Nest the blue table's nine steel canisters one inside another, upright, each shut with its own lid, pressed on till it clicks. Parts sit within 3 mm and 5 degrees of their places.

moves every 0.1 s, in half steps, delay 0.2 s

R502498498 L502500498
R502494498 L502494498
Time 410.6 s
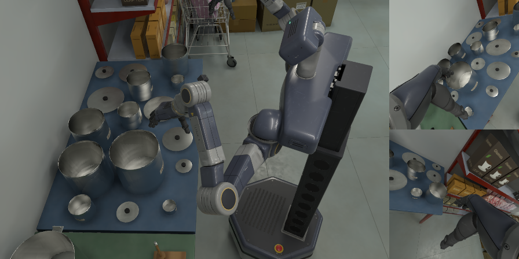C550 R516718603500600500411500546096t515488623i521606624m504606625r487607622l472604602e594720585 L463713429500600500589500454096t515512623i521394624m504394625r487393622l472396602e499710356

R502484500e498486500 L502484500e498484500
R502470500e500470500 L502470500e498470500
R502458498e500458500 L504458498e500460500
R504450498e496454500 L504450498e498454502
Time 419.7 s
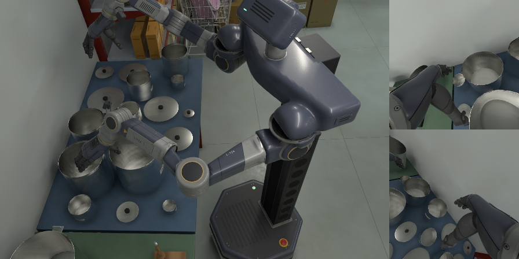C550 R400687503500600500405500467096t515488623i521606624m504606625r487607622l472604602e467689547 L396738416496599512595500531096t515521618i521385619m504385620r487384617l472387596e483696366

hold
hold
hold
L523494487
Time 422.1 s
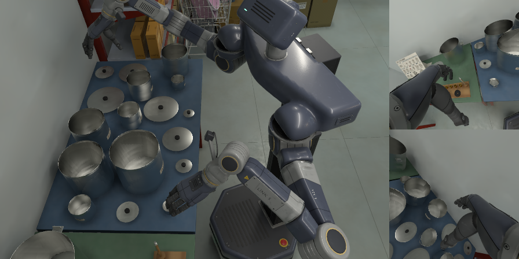C550 R400687503500600500406500467096t515488623i521606624m504606625r487607622l472604602e467689547 L487720360495599512595501531096t515521618i521385619m504385620r487384617l472387596e568705321

L553488471
L528494484
hold
hold
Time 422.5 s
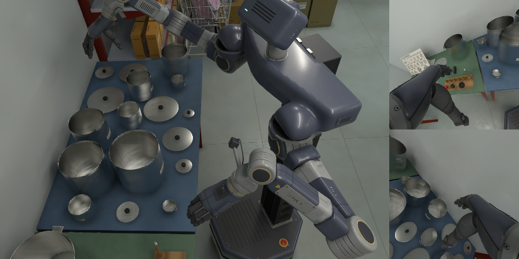C550 R400687503500600500406500467096t515488623i521606624m504606625r487607622l472604602e467689547 L496718355495599512595501531096t515521618i521385619m504385620r487384617l472387596e582710326

hold
hold
hold
L500498498498500502500
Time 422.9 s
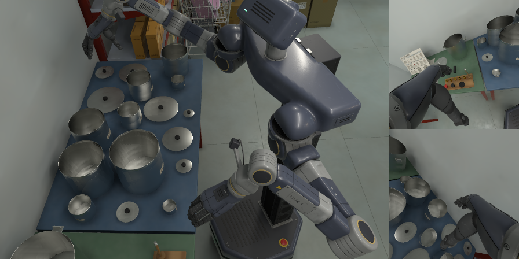C550 R400687503500600500406500467096t515488623i521606624m504606625r487607622l472604602e467689547 L496718355496599512595500531096t515521618i521385619m504385620r487384617l472387596e582710326

L496498497499502504500
L491500495499504504500e488522499
L489500493497504506500e482528502
L487500492495504509500e484530504
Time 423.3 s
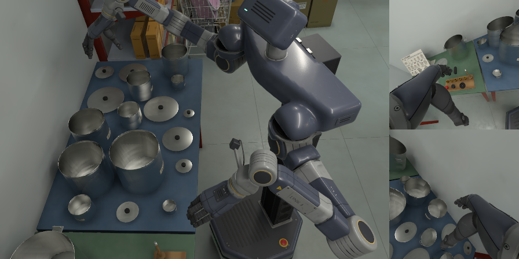C550 R400687503500600500405500467096t515488623i521606624m504606625r487607622l472604602e467689547 L494718354494599511596502529096t515521618i521385619m504385620r487384617l472387596e581712326

L487500490495504509500e482536504
L484500488493504511500e477542507
L480502486493504511500e475546509
L478506485493504511500e471550514
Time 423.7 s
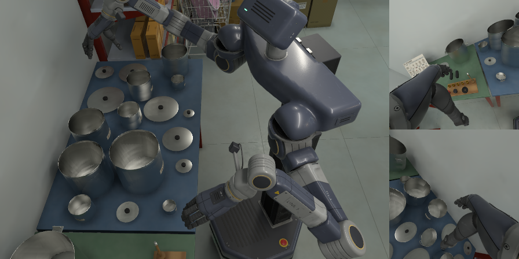C550 R400687503500600500405500467096t515488623i521606624m504606625r487607622l472604602e467689547 L490718352487599508596510526096t515521618i521385619m504385620r487384617l472387596e577720327

L478508483491504511500e470554518
L477512481491504511500e469558524
L477516481491502511500e467560530
L477520481491500509500e464562537
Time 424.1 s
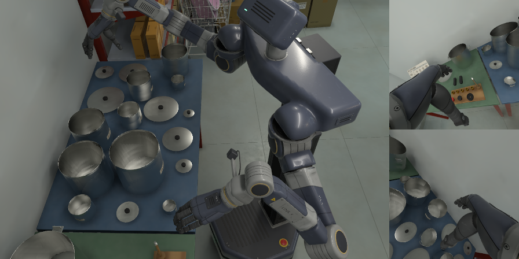C550 R400687503500600500405500467096t515488623i521606624m504606625r487607622l472604602e467689547 L484721347478598502595521522096t515521618i521385619m504385620r487384617l472387596e570732332

L480526482491500507500e463562543
L482534482493500505500e466562551
L482542484492498501500e467560556
L484550488492498497500e467560562
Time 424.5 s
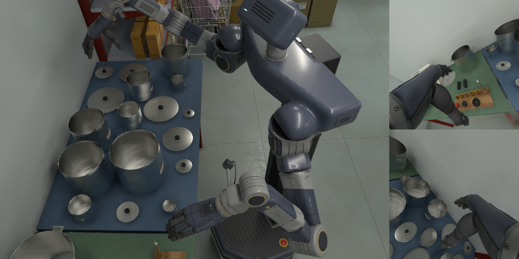C550 R400687503500600500405500467096t515488623i521606624m504606625r487607622l472604602e467689547 L478727343474596496594527520096t515521618i521385619m504385620r487384617l472387596e563746341

L491560493491498495500e471556572
L496568499493500491500e476552580
L500576504492500487500e478546585
L507584511494500483500e485540591
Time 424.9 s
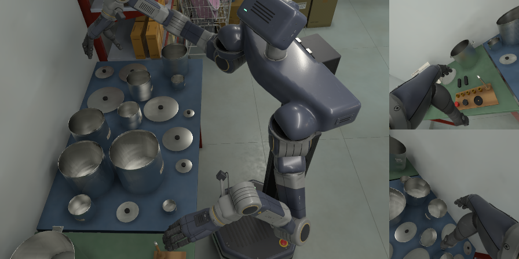C550 R400687503500600500405500467096t515488623i521606624m504606625r487607622l472604602e467689547 L476740341478597491595523520096t515521618i521385619m504385620r487384617l472387596e556758358

L515590520495502476500e489532592
L522594528495506472500e496524595
L531596537494510470500e504518598
L540598545496512466500e512510597
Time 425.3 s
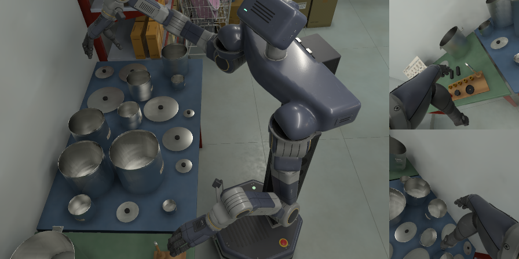C550 R400687503500600500406500467096t515488623i521606624m504606625r487607622l472604602e467689547 L479760345495599487598507517096t515521618i521385619m504385620r487384617l472387596e555766379

L551596554495514462500e518502597
L562592561497518460500e524496594
L571594572503520457500e531488589
L579616605533508454500e535484572
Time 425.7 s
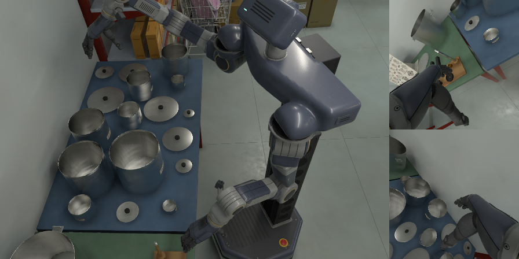C550 R400687503500600500405500467096t515488623i521606624m504606625r487607622l472604602e467689547 L494784359524595483597476504096t515521618i521385619m504385620r487384617l472387596e559767402

L581628635566482450500e533488538
L579610637576464448500e525494509
L577584621570460447500e522496497
L578572607556464447500e524494497
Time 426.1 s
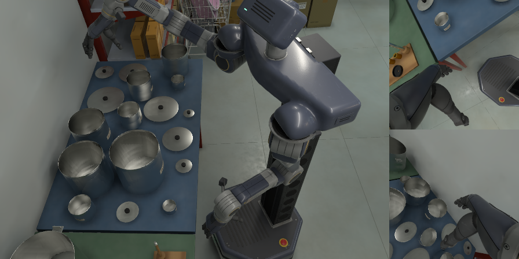C550 R400687503500600500406500467096t515488623i521606624m504606625r487607622l472604602e467689547 L513809389558576530580440496096t515521618i521385619m504385620r487384617l472387596e567764412

L584584596534472451500e535490508
L602604590513484460500e551482518
L623612584498496468500e563474520
L644604571490502471500e566470516
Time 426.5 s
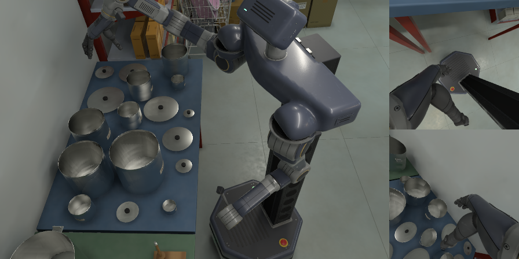C550 R399687503500600500406500467096t515488623i521606624m504606625r487607622l472604602e467689547 L535829411572543554555417493096t515521618i521385619m504385620r487384617l472387596e575761414

L656588557489506473500e563468508
L663572545489508475500e561468503
L663556530487510479500e556468497
L655540519488512481500e552468494
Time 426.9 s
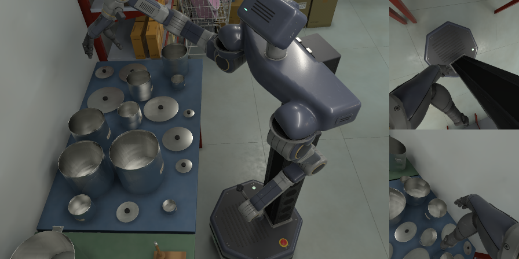C550 R400687503500600500406500467096t515488623i521606624m504606625r487607622l472604602e467689547 L567845422581532549538407497096t515521618i521385619m504385620r487384617l472387596e589754416

L646528510490512483500e545472490
L635518500490510485500e541474489
L620508493491510489500e535476488
L602504492493510491500e529478488
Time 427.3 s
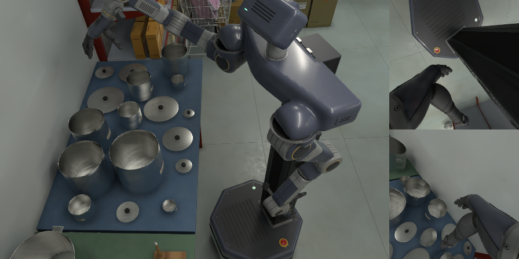C550 R400687503500600500405500467096t515488623i521606624m504606625r487607622l472604602e467689546 L600852424589523540524403503096t515521618i521385619m504385620r487384617l472387596e599748414

L580502492495508493500e521484489
L559500491495506495500e515488492
L539498493e512492497
L518498498
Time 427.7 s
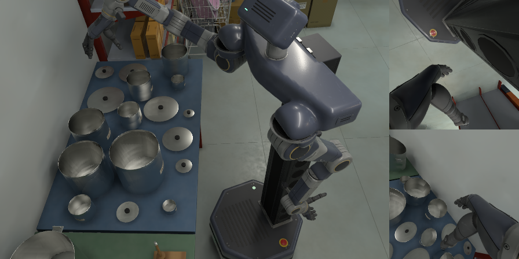C550 R400687503500600500406500467096t515488623i521606624m504606625r487607622l472604602e467689547 L619852421592520533519402506096t515521618i521385619m504385620r487384617l472387596e604745411

L504500498500500500500
hold
hold
hold
hold
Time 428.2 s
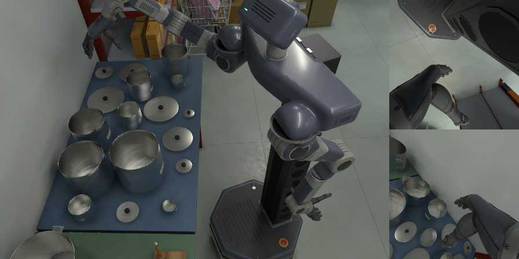C550 R400687503500600500406500467096t515488623i521606624m504606625r487607622l472604602e467689546 L621852421593519533518402506096t515521618i521385619m504385620r487384617l472387596e605744411

L500502500
hold
L500502500
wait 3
Rt500497499i500504498m500501499
Rt499490495i500512494m500508496r500504498l500502499
Rt499483490i500519488m500514491r500508495l499507495
Rt501481487i500519487m500516489r500518488l499513490
Rt500485488i500515488m500516488r500519486l499515487
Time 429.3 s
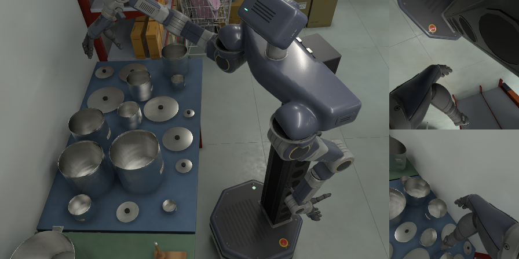C550 R400687503500600500405500467096t514482620i521610622m504611623r487609621l472605602e467689546 L621852421592519533518402506096t515521618i521385619m504385620r487384617l472387596e604744411

Rt502491492i500508492l498515486
Rt501496496m500507494r500508493
Rt498499498
R501500496t499503502i500495504m500496503r500497503l502496504
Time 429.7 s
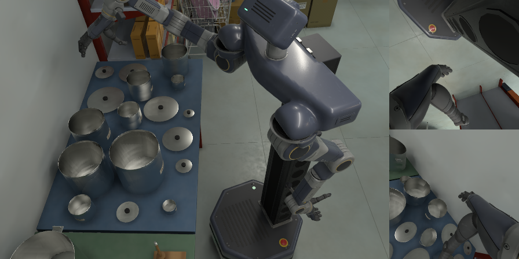C550 R400687503500600500406500467096t516464607i521629608m504629609r487629606l470622587e467689546 L621852421592519533518402506096t515521618i521385619m504385620r487384617l472387596e604744411

R496512484t500510509i500488510m500488510r500488510l502490510
R490528469498500500500t501512510i500488510l501495506
R480546450496500499500t500511508i500494505m500490508r500489508l500495504
R472560435496500499500t500507504i500495503
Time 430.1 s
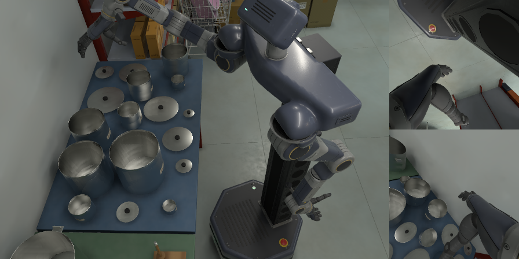C550 R399689501500600500405500467096t515469612i521622614m504623615r487623611l472615594e465691545 L621852421592519533518402506096t515521618i521385619m504385620r487384617l472387596e604744411

R469566429496500499500t500502501i500495502m500498500r500497502
R471568429496500499500t500494496i500497502m500499501e480532472
R471568431496500500500t500498499
R471566431494500501500t500503502i500501500m500501500
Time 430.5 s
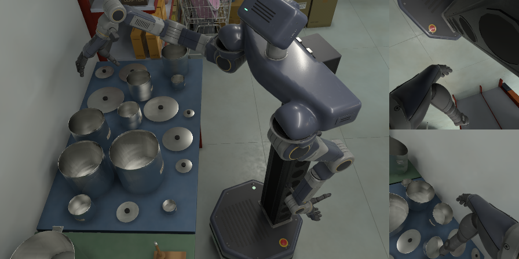C550 R392703487502600496406501467096t515478618i521614619m504616619r487615617l472612596e460699539 L620852421592519533518402506096t515521618i521385619m504385620r487384617l472387596e604744411

R471566429494500499500t500513505i500493502m500496500
R469566431496500499500t500501500i500500499m500499500
R469568431496500500500t500500499i500501500
R471568429494500501500t500496499i500504499e485526460
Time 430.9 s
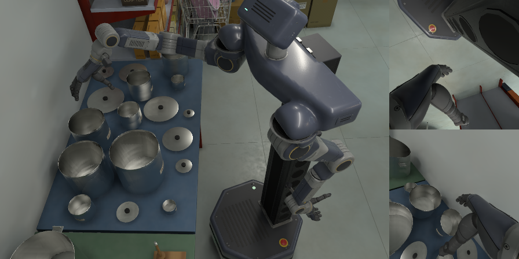C550 R383720469504600492406501467096t515483619i521611620m504614620r487615617l472612596e455707530 L620852421592519533518402506096t515521618i521385619m504385620r487384617l472387596e604744411

R471566431
R472566433496500500500
R471566431494500499500
R469568429494500499500
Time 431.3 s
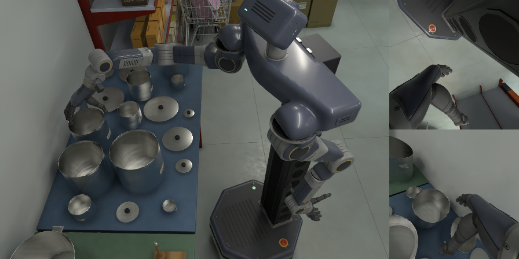C550 R377734456504599489406500467096t515479618i521615619m504615620r487615617l472612596e451712519 L620852421593519533518402506096t515521618i521385619m504385620r487384617l472387596e604744411

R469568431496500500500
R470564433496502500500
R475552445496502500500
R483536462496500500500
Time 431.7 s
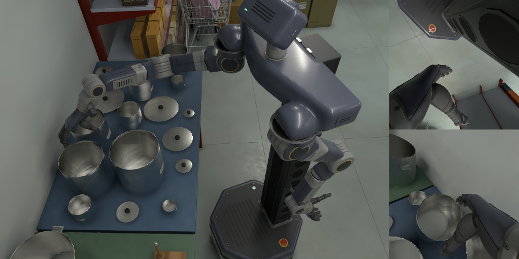C550 R369751438506599486406501467096t515479618i521615619m504615620r487615617l472612596e449716505 L620852421593519533518402506096t515521618i521385619m504385620r487384617l472387596e604744411

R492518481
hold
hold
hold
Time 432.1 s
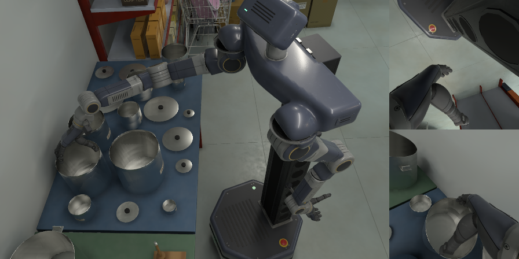C550 R366757433506598484406501467096t515479618i521615619m504615620r487615617l472612596e448717499 L621852421592519533518402506096t515521618i521385619m504385620r487384617l472387596e604744411

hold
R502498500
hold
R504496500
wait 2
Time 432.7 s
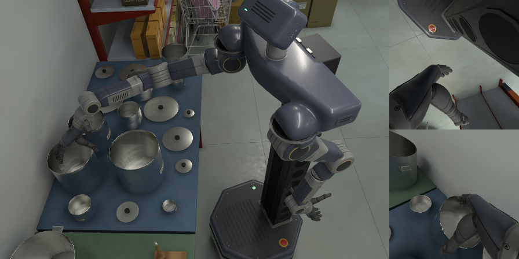C550 R366757433506598484406500467096t515479618i521615619m504615620r487615617l472612596e448717499 L621852421593519533518402506096t515521618i521385619m504385620r487384617l472387596e604744411

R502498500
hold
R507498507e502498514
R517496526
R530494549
